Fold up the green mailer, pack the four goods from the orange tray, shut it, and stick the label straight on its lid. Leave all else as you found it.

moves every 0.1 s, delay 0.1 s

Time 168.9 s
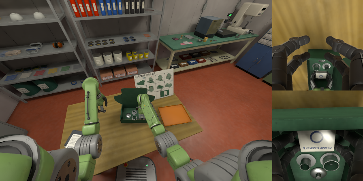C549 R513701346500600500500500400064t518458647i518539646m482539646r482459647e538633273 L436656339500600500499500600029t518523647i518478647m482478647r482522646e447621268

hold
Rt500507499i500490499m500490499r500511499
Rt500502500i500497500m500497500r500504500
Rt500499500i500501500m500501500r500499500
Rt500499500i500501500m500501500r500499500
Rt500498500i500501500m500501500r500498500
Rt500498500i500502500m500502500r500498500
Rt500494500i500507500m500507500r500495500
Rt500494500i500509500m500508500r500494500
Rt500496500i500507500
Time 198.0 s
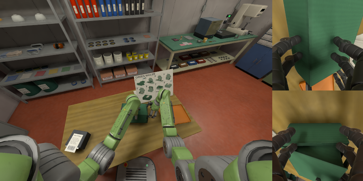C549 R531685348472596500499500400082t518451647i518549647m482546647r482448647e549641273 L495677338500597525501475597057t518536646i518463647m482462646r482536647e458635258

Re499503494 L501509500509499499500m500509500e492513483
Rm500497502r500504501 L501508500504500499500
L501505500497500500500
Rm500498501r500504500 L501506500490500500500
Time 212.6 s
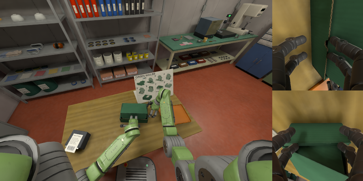C549 R531685348472596500499500400082t518451647i518549647m482549647r482452646e549640273 L495684322502586551503449586044t519531647i518471647m482471647r482529647e442635235

Rm500501501 L499469505487500501500t500499500r500501500
L500471512487499501500t500498499
Rr500504501 L500481523487499501500
L500493530488500501500t500498499
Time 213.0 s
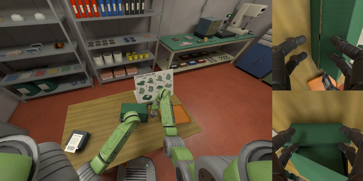C549 R531685348472596501499501400082t518451647i518549647m482549646r482451646e549640273 L495673326501594535503465594043t519530647i518471647m482471647r482529647e450631244

L500506526490500501500
L500516519492500501500t499503501
Rm500499500 L500522510493500500500t499503501r500509503
Rm500498499r500510503 L501523504494500500500r500512503
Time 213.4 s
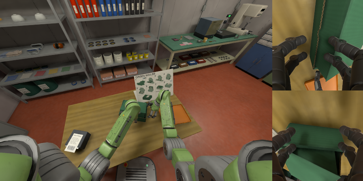C549 R531686348473596505499505400082t518451647i518549647m482550648r482446645e549641270 L495677333501597524503476597040t518527646i518471647m482471647r482520644e456630254

Rr500512503 L502522502r500515504
Rr500513503 L501521502t500503501r500517504
Rr500514504 L501517503r500518504
Rr500515503 L502513504t500503500r500519503
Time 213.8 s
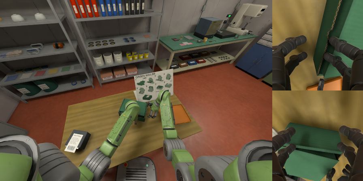C549 R531686348473596506499505400082t518451647i518549647m482548647r482446646e549641270 L495685332501598521504479598042t518529647i518471647m482471647r482522646e456632254

Rr500516503 L502510504r500520502
Rr500517503 L501510503r500522503
Rr500518503 Lt501502500r500523503
Rr500520502 Lr500524503
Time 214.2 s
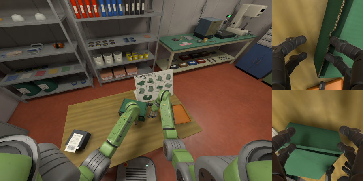C549 R531686348473596506499506400082t518451647i518549647m482548647r482445647e549641270 L495686332501598522503478597043t518530646i518471647m482471647r482523645e456633254

Rr500521502 Lr500525503
Rr500522501 L502508505498499501500r500526504
Rr500523501 Lr500528504
Rr500524501 Lr500529504
Rt500498500i500503500m500503500r500522501 L501508503t499500501r500530504
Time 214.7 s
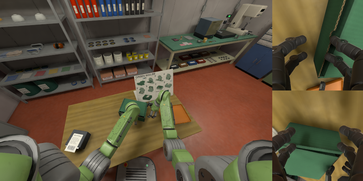C549 R531686348473596506499506400082t518451647i518549647m482548647r482446647e550641270 L495686332501598522503478598043t519530646i518471647m482471647r482523644e456633254

R500513497 L499503497r500532504
R500510497r500522501 L498498491t500499500r500532504
R499503497r500522501 L498491493r500530502
R499495496r500521501 L499483499r500523500
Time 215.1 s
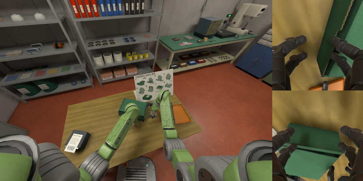C549 R531685347473596504499504400086t518449647i518551647m482551647r482453647e549641269 L494684328501598521503479598043t519530647i518471647m482471647r482539649e454632250

R500484495 L499482507r500516499
R503473495r500495500 L498488511r500504499
R505472492r500485500 L498494518r500482499
R506475491r500483499 L498500521r500477499
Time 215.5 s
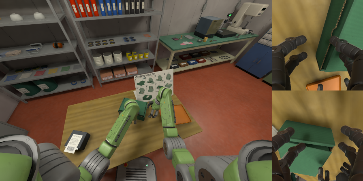C549 R532677344474597501499501400086t518449647i518551647m482551647r482461648e549638269 L494678332501598520503480598042t519529647i518471647m482471647r482550648e456630253

R504486494r500488499 L498507517r500480499
R501495498 L498512511r500489499
L498515504r500495499
R500500499500500500500 L499514501
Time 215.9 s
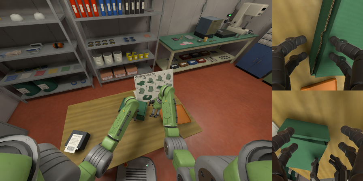C549 R533673343474597500499500400086t518449647i518551647m482551647r482449647e549637270 L493682338500598520503480598042t519529647i518471647m482471647r482530647e458631257

L499514499
L500512499
L499508499
hold
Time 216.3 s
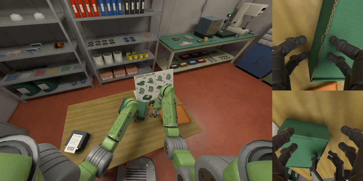C549 R533673343474597500499500400086t518449647i518551647m482551647r482449647e549637270 L493686338501598521503479598042t519529647i518471647m482471647r482528645e458632257

hold
hold
Lr500501502
R501500500t500505500i500497500m500498500r500502500 L500504498t500497500i500503500m500503500r500500502
R508498498500504499500t500507500i500495500m500496500r500504500 L500498498t500495500i500506500m500506500r500497502
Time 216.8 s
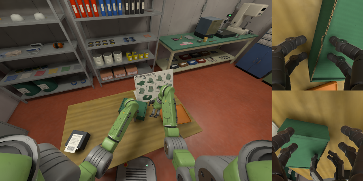C549 R533673343474597500499500400086t518449647i518551647m482551647r482449647e549637270 L493686339501598522503478598042t519529647i518471647m482471647r482528645e457632257

R517497495499508498500r500505500 L499489498r500497501
R529495492498513497500t500502500i500495500m500495500r500505500 L499476498t500496500m500504500r500495500
R537494490498516496500i500495500m500495500r500505500 L497466499499498499500t500494498i500510497m500510497r500490497e501493505
R541493489498518495500i500495500m500495500r500505500 L491467500498494495500t500482493i500526489m500526489r500474490
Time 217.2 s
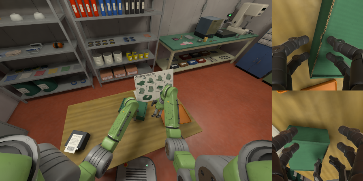C549 R542672341477597502486499401075t518455647i518546647m482547647r482454647e552636266 L493680337501598521503479598031t519523647i518477647m482477647r482524647e458630256

R542494489497518495500t500501500i500495500m500495500r500505500 L485472503496489491500t500500501i500499500m500499500r500500501
R541494490497518495500t500503500i500495500m500495500r500505500 L481482503495487489500t500505502r500507503
R541494491497519495500i500495500m500495500r500505500 L479490504494486488500
R540494491497519494500t500504500i500495500m500495500r500505500 L478496504494486488500
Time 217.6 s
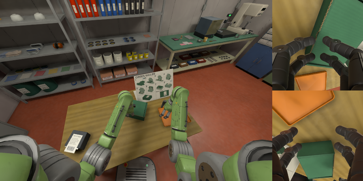C549 R560669337484599504460497408067t518457647i518540647m482541647r482460647e555635264 L487670339511598516485486598023t519520646i518481646m482481646r482519646e455627258

R541493490497518494500t500505500i500495500m500495500r500505500 L479497504495486488500
R541493489497518495500i500495500m500495500r500505500 L480498503495486488500
R542493490497518495500t500505500i500495500m500495500r500505500 L479499502495486488500
R541494490497518495500t500505500i500495500m500495500r500505500 L479499502495486488500
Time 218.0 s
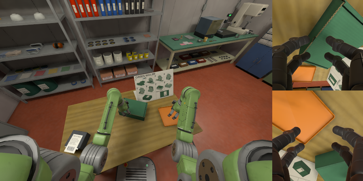C549 R578667333492600503437497423057t518462647i518535647m482535647r482465647e558632264 L479669341525596512464498593029t519522646i518478646m482478646r482522647e452626258

R540494491498518494500t500505500i500495500m500495500r500505500 L479499503495486488500
R533495492498515495500t500506500i500495500m500495500r500505500 L480498504495486488500
R523496494498511496500t500506500i500495500m500495500r500505500 L480499503495486489500
R512498496t500506500i500495500m500494500r500506500 L479499503495486489500
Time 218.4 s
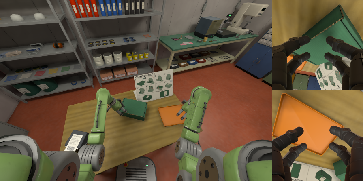C549 R593665330499600500421499439045t518468647i518529647m482530647r482471647e562630265 L471668342540591511447513584029t519522646i518478646m482478646r482522647e449625259

Rt500506500i500495500m500494500r500506500 L479499503495486488500
R500499499t500506500i500495500m500494500r500506500 L479498503495486488500
Rt500506500i500495500m500494500r500506500 L479499502495486488500
Rt500506500i500495500m500494500r500506500 L479499502495486488500
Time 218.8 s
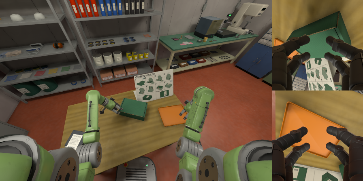C549 R595665329500600500419500442031t518476647i518523647m482523647r482478647e562630266 L462668344552584514435529570029t519522646i518478646m482478646r482522647e446624260

Rt500506500i500495500m500494500r500506500 L480499502495486488500
Rt500506500i500495500m500494500r500506500 L480498503495486488500
Rt500506500i500495500m500494500r500506500 L480499502495486488500
Rt500506500i500495500m500494500r500506500 L480499502495486489500
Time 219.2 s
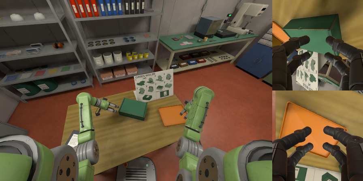C549 R595665329500600500419500442018t518483647i518517647m482516647r482485647e562630266 L454667346563575520429546553029t519522646i518478646m482478646r482522647e443623261

Rt500506500i500495500m500494500r500506500 L480499502495486489500
Rt500506500i500495500m500494500r500506500 L480499502495486488500
Rt500506500i500495500m500494500r500506500 L481499502495486488500
Rt500506500i500494500m500494500r500506500 L481499502495486489500
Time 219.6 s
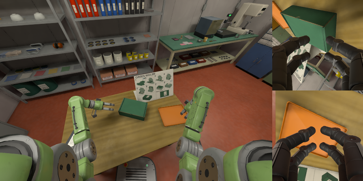C549 R595665329500600500419500441005t518491647i518512647m482509647r482491647e562630266 L446667347570565528429561535029t519522646i518478646m482478646r482522647e440623262

Ri500494500 L481499502495486488500
Ri500494499r500503499 L481499502496486488500
Rt500505498i500494498m500492497r500507497 L480499502496486488500
Rt500504498i500496498m500494497r500506497 L480499502495486488500
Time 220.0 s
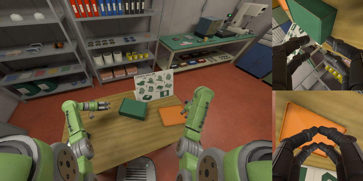C549 R595665329500600500419500441000t518494648i518508647m482507648r482494648e562630266 L438666349574555538436575516029t519522646i518478646m482478646r482522647e436623262

Rt500503498i500497498m500495498r500505498 L481499502495487488500
Ri500496498m500495498 L481499502495486489500
Rt500504498i500495498m500494497r500506497 L481499502495486489500
Ri500494498m500493497r500507497 L482498502495486488500
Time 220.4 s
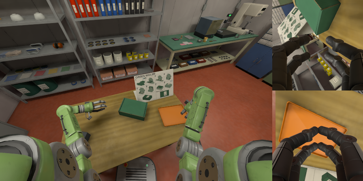C549 R595665329500600500419500441000t518495647i518508647m482506648r482494648e562630266 L430666350574546549448585498029t519522646i518478646m482478646r482522647e434623262

L482498502495486488500
Rm500493497 L482499502495486488500
Rr500506497 L482499502495486489500
L485499501496488491500
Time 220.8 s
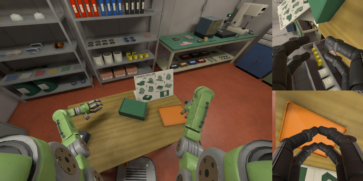C549 R595665329500600500419500441000t518495647i518508647m482506647r482494647e562630266 L422665352570537561466592483029t519522646i518478646m482478646r482522647e432624261

Rm500494497 L489499500497492493500
L494499500499496496500
hold
hold
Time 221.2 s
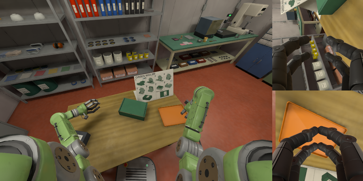C549 R595665330500600500419500441000t518495647i518508647m482506647r482494647e562630266 L418665353567534566476594477029t519522646i518478646m482478646r482522647e431624261

Rt500503498i500495497
Rr500505497
hold
Ri500496498m500495497 L501499498
R500499498 L501498497
hold
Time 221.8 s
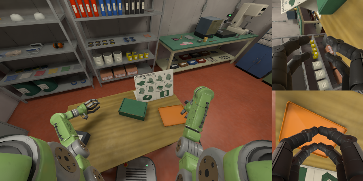C549 R595665329500600500419500441000t518495646i518508646m482506646r482494646e562630266 L419664352567534566476594477029t519522646i518478646m482478646r482522647e432624260

Rr500505498 L500498498
hold
hold
B500500501
Rr500504498 B498498507
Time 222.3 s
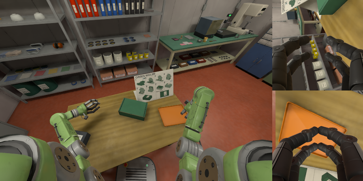C549 R595664329500600500419500441000t518495646i518508646m482506646r482494646e562630265 L418664352567534566476594477029t519522646i518478646m482478646r482522647e432624260

Rm500496498 B495495519
Rt500502499 B492492533
B489488545
B486485556
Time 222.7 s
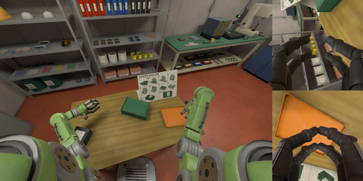C549 R595664329500600500419500441000t518495646i518508646m482506646r482494646e563630265 L419664352567534566476594477029t519522646i518478646m482478646r482522647e432624259

B484483565
B483482572
B482480576
B481479579
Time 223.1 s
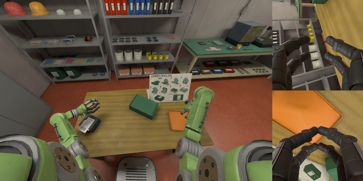C549 R595664329500600500419500442000t518495646i518507646m482506646r482494646e562630266 L419664352567534566476594477029t519522646i518478646m482478646r482522647e432624260

Ri500497498 B481479580
Rm500496498 B482479577
B483480573
Ri500496499 B484482567
